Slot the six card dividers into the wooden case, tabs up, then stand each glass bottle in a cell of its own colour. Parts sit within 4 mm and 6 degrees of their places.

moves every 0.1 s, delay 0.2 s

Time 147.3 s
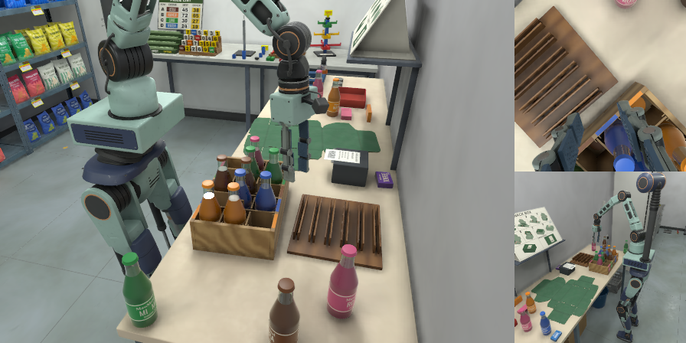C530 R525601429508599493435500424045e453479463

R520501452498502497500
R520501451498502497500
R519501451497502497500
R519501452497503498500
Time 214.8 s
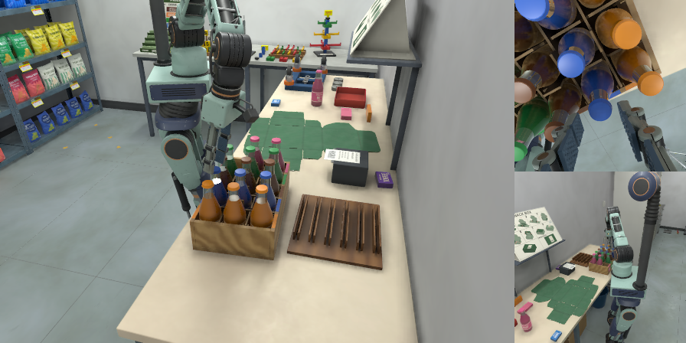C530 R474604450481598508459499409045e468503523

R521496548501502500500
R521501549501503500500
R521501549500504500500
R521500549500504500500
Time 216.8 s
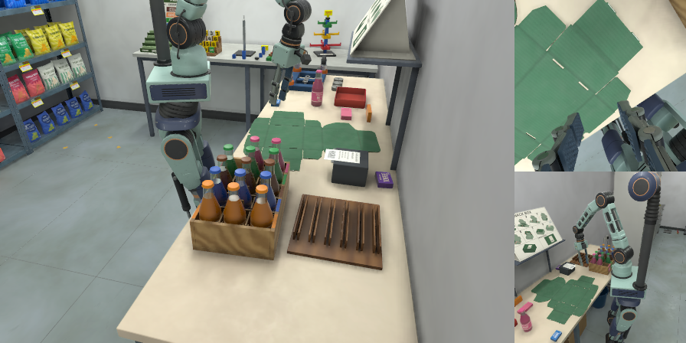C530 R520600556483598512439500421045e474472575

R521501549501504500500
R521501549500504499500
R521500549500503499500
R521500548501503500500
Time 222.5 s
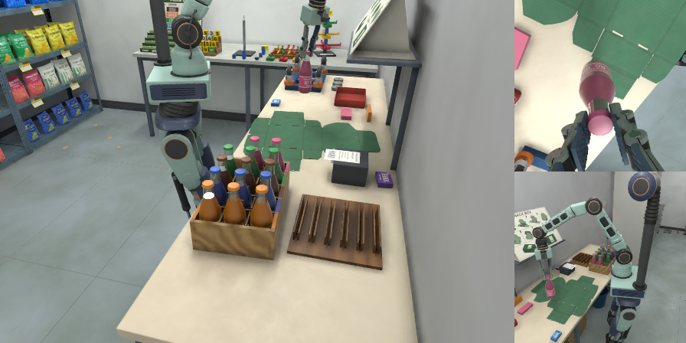C530 R552582636490598518416501445026e483476602

R476498452499501500500
R476497452
R476497451499501501500
R477497451
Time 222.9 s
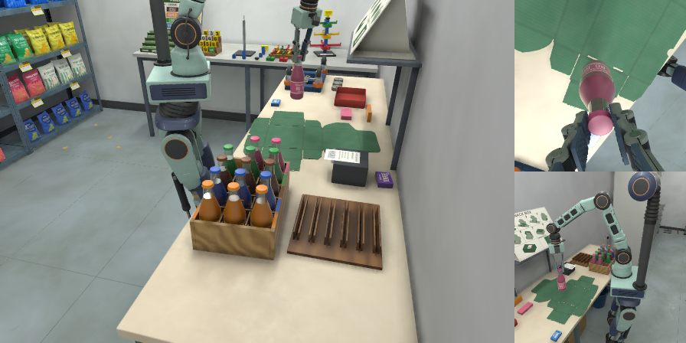C530 R541581615490598519415502447026e472470594

R477498452500501501500
R476498452500502501500
R476497452
R476497451499501500500
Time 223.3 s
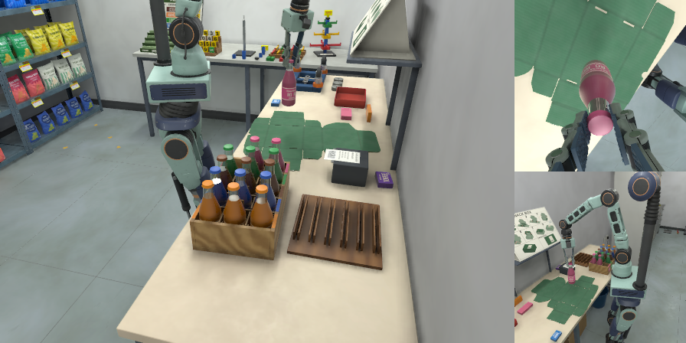C530 R531580593490598519414501449026e463467589

R476497451499501500500
R476498451499501501500
R477498451499501501500
R476498452500502500500
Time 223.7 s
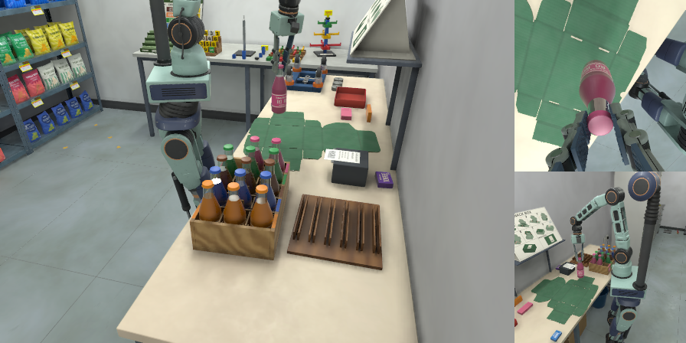C530 R521580574491598519413501451026e457465586

R476497452
R476497452499501500500
R477498451499501501500
R477498452499501501500
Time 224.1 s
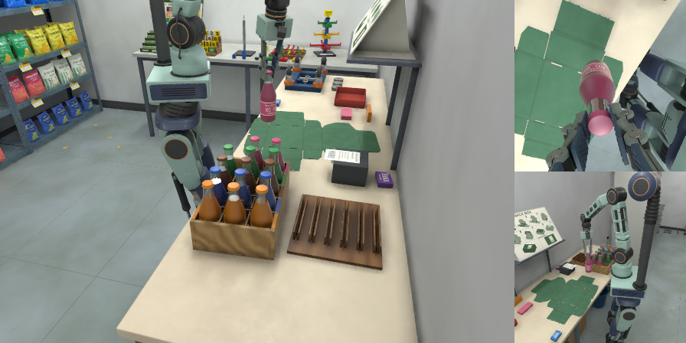C530 R510579553491598519412502453026e455465582

R476498452499501501500
R476497451499502500500
R477498452
R476498452500501500500
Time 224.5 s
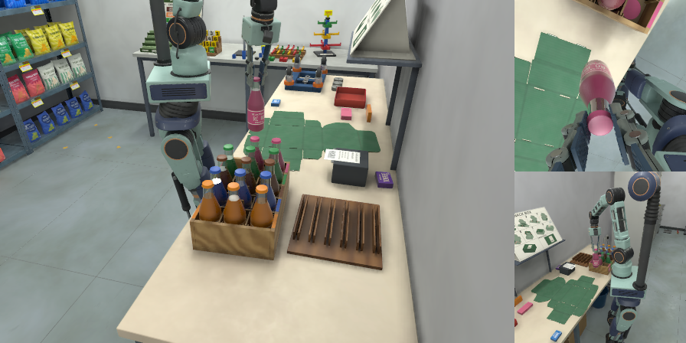C530 R498578529491598519411500454026e458467576

R477498454500501501500e508509475
R480498459499501501500
R483499466
R489502478
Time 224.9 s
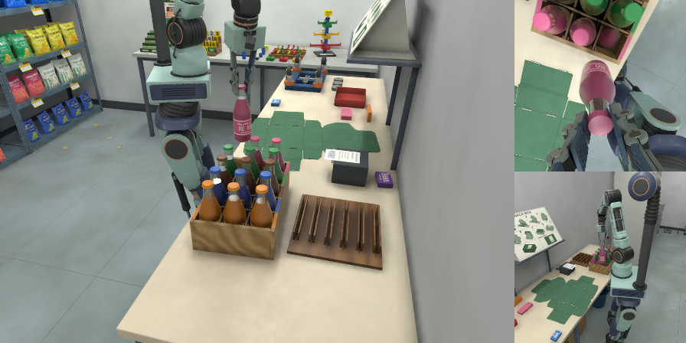C530 R488578508491598520410501456026e463470566

R495505489
R499504497
R500501500
hold
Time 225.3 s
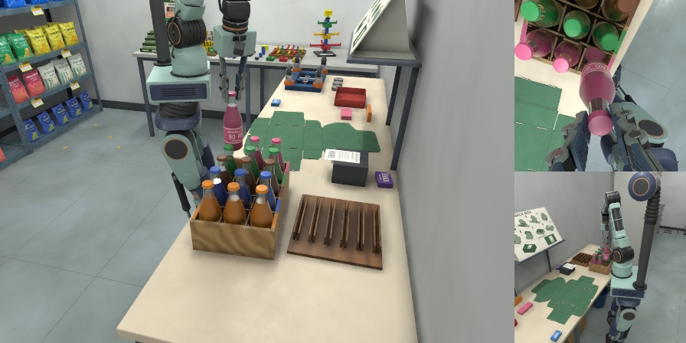C530 R482579497491598519410500457026e465473560

hold
R501509500
R501518499
R501523499
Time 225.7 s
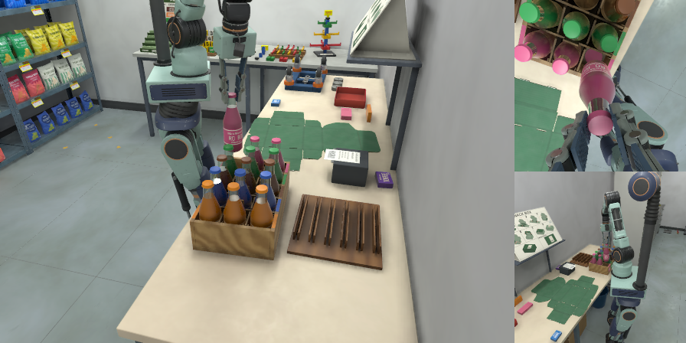C530 R482580497491598519410500457026e465473560

R500523500
R500525501
R500526500
R500531500
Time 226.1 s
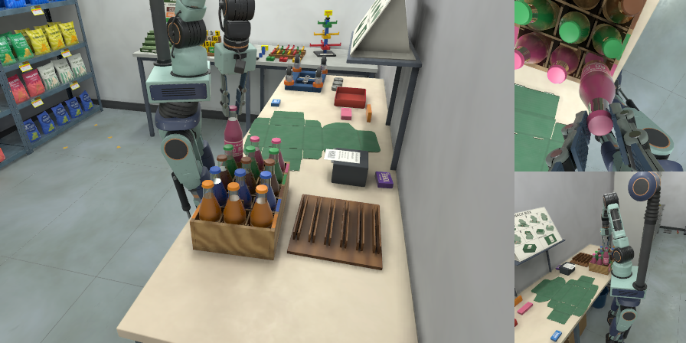C530 R482590497491598519410500457026e468476556

R500536500
R500533500
R500526500
R499518501
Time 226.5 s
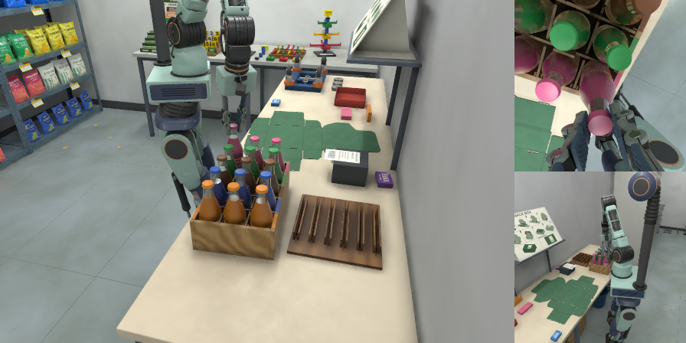C530 R483603497491598519410500456026e472480551

R500511500
R500504500
hold
hold
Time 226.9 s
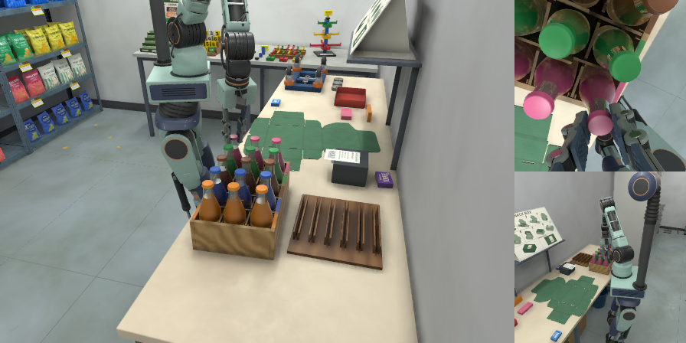C530 R483612497491598519410500457026e475484547

hold
R501502500500500500519
R501501500
R500500500
R500498500
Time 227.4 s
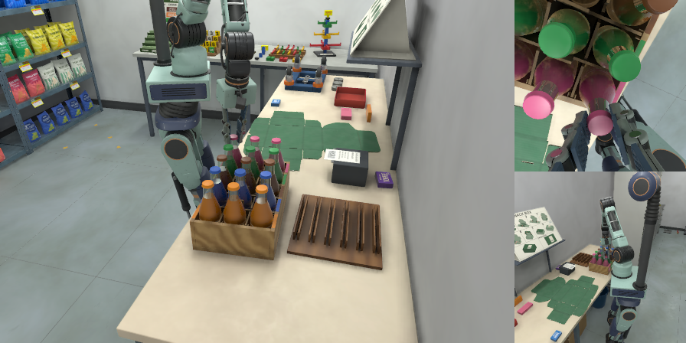C530 R482612497491598519410500457027e475484547

R500497500
R500496500
R500489500
R500480500
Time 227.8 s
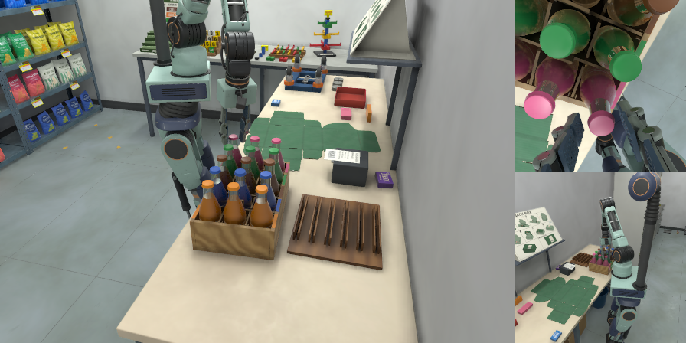C530 R483612497491598519410500457045e475484547

R500471500
R500465500
R500467500
R499473500
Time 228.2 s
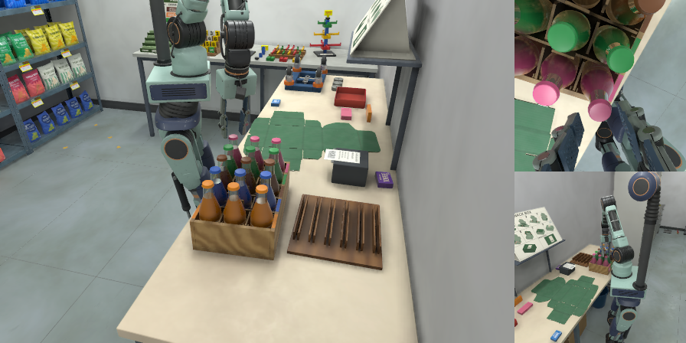C530 R483604497491598518410500456045e472480551

R500482500
R500489500
R500495500
hold
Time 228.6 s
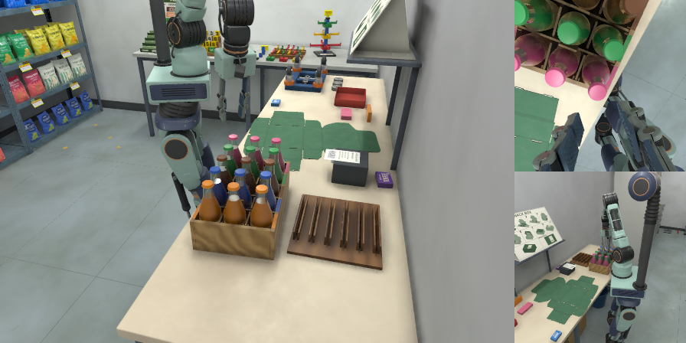C530 R483591497491598518410500456045e469476556

hold
hold
hold
hold
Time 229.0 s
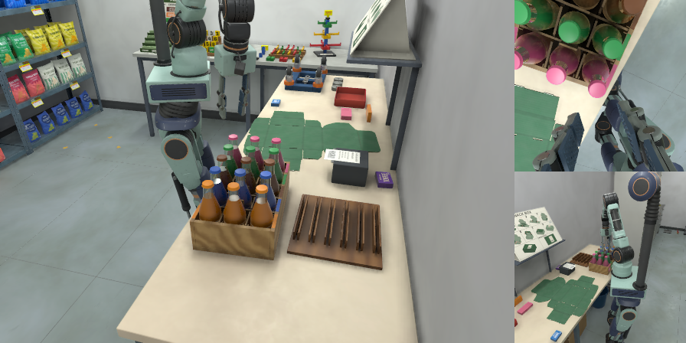C530 R482590497491598519410500457045e468476556

hold
hold
hold
hold
